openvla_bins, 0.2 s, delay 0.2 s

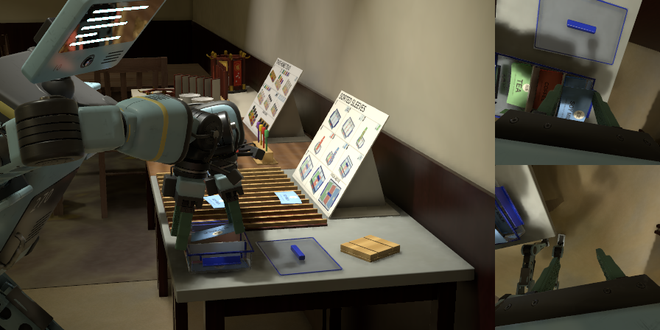R -128 134 1460, -18 96 20, 19 23 -95, 68. L -25 124 1663, 21 95 25, 21 20 -96, 56. Base. Camera 625, 0 -97 -25

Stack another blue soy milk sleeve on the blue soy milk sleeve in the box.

128 128 128 128 128 128 158 128 137 130 128 128 128 128 128 128 128
